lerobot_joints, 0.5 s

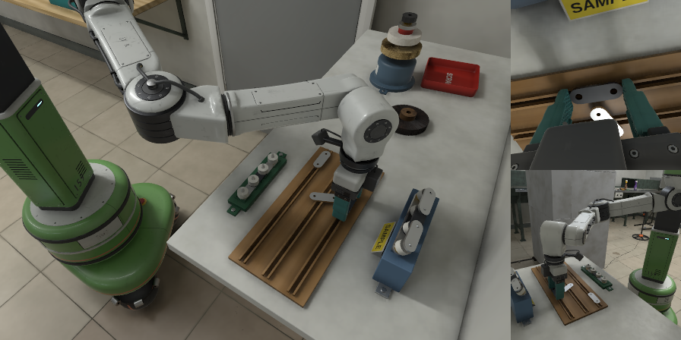R joints 64 77 -89 80 77 -88 48, 866 -316 29, 0 0 -100, -53 -85 0, 62. Torso joints 401. Base. Camera 728 -751 593, -8 68 -73, 100 7 -5
{"j1.pos": 64.2, "j2.pos": 77.3, "j3.pos": -89.5, "j4.pos": 80.2, "j5.pos": 77.3, "j6.pos": -88.2, "j7.pos": 48.0, "grip.pos": 66, "t1.pos": 400.8, "forward.pos": 0.0, "left.pos": 0.0, "turn_left.pos": 0.0}

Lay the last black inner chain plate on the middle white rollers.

{"j1.pos": 64.5, "j2.pos": 79.0, "j3.pos": -89.4, "j4.pos": 81.2, "j5.pos": 78.9, "j6.pos": -88.7, "j7.pos": 48.6, "grip.pos": 56, "t1.pos": 400.1, "forward.pos": 0.0, "left.pos": 0.0, "turn_left.pos": 0.0}
